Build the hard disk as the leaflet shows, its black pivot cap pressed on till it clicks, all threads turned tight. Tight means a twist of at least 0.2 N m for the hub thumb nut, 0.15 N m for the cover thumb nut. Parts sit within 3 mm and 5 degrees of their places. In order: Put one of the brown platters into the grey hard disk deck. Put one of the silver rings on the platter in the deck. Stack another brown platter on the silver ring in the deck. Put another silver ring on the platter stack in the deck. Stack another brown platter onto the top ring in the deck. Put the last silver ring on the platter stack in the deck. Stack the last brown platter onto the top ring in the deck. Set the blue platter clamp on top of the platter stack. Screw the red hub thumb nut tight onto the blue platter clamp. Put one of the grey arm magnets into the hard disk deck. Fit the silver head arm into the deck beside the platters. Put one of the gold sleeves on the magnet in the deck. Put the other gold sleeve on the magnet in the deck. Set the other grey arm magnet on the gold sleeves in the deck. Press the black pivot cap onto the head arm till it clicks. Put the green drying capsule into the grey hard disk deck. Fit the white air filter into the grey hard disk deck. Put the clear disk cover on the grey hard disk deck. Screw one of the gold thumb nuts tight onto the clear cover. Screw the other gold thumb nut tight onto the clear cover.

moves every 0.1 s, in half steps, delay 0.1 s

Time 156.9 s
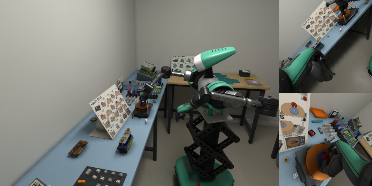C521 R504668604498600501477499597012t517528606i518565607m506545563r490543556l478542550e560609651 L562635475500600499587499451038t515490625i515417626m506457574r490460566l478461559e663604456

R501498498502620499500e490498399
R501498498500598500500e494506421
R501498498500552500500
hold
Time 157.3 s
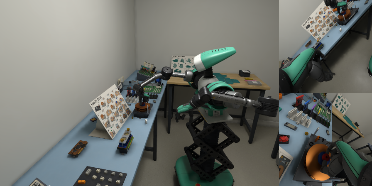C521 R504668604500600503551498586012t516528606i518565607m506545563r490543556l478542550e558606630 L562635475500600500587499451038t515490625i515417626m506457574r490460566l478461559e663605456

Rt502502499
hold
hold
R500498500498498499500i500495498
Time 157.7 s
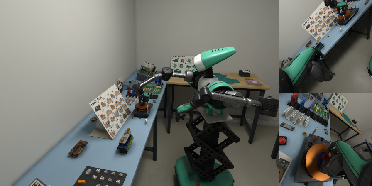C521 R505668604500600503553498585012t517528607i518565607m506545563r490543556l478542550e558607629 L562635475500600500587500451038t515490625i515417626m506457574r490460566l478461559e663605456

R500500500494490500500t500501500i500498500
R499500502496454501500t500499500i500501500
R499500502498414499500e511458549
R501500502500392500500t499498500i500502500
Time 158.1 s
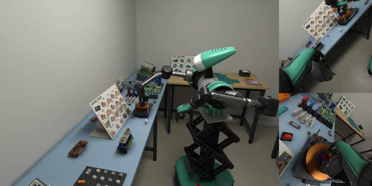C521 R504668604500600500532500595014t518527607i518566608m506545563r490543556l478542550e558605633 L562635475500600500587500451038t515490625i515417626m506457574r490460566l478461559e663605456

R502500501500388500500t499497500i500502500
R500498500500388500500t499495501i500504500e525460572
R499498502500388500500t500496500m500500501r500499501l500500501
R502498501500386500500m500499504r500499502l500499501e537476588
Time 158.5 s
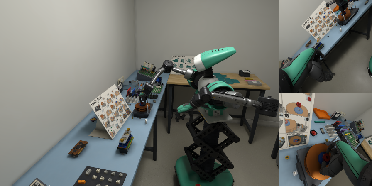C521 R504668604500600500451500587019t517523607i518570608m506545563r490543556l478542550e562595647 L562635475500600500587500451038t515490625i515417626m506457574r490460566l478461559e663605456

R502500501500386500500t500500499m500499507r500498506l501498505
R500500500500388500500i499501500m500499507r500499505l500499503e543504589
R499500502498390499500m500500506r500499503l501499506
R499500502498394499500m500500504r500500502e543520575
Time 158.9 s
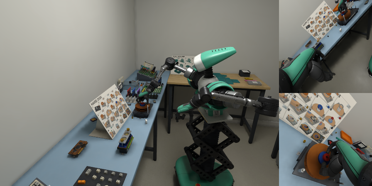C521 R504668604500600501402500522021t517522606i517571608m506543570r490541561l478540554e571593666 L562635475500600500587500451038t515490625i515417626m506457574r490460566l478461559e663605456

R498498501498400501500m500500503r500500502l501499504
R498500501498408499500r500500502l500500502
R498500501498418499500r500500502
R496500501498424501500r500500502l500500501
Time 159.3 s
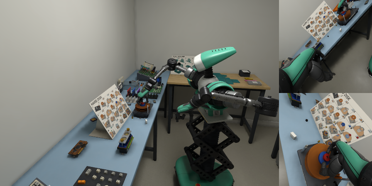C521 R504668604500600501412501452021t517522606i517572608m506543574r490541563l479539559e578598678 L562635475500600500587500451038t515490625i515417626m506457574r490460566l478461559e663605456

R496500501498424499500e496558513
R496500501500420500500e483580501
R498502501500416500500r500499501
R499502502500404500500
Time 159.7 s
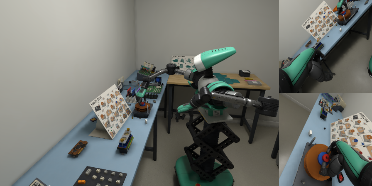C521 R503668604500600501453500412021t517522606i517572608m506543574r490541565l479539560e577610681 L562635475500600500587500451038t515490625i515417626m506457574r490460566l478461559e663605456

R501500498500392500500
R501502496500388500500e441522414
R501502496500386500500
R501500498500386500500
